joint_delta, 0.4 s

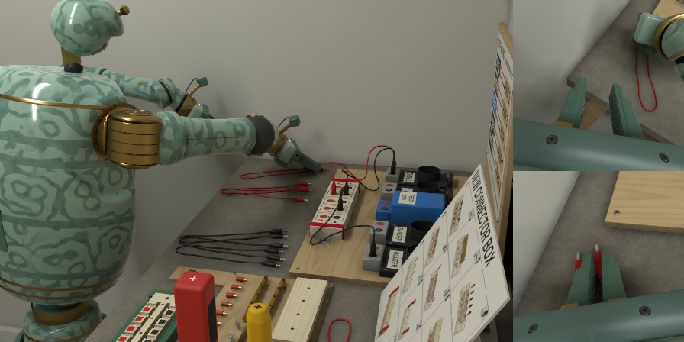R joints 91 6 -98 58 61 -100 -48, 728 -141 15, 65 -49 -57, -60 -80 0, 9. L joints 100 47 -96 112 60 -45 -120, 607 95 101, 64 -50 -58, -61 -79 1, 28. Torso joints 240. Base. Camera -533 -1261 625, 64 69 -34, 73 -69 -3

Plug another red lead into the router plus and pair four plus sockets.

R524547560578530458603491 L500499500499501500500500 B500500500
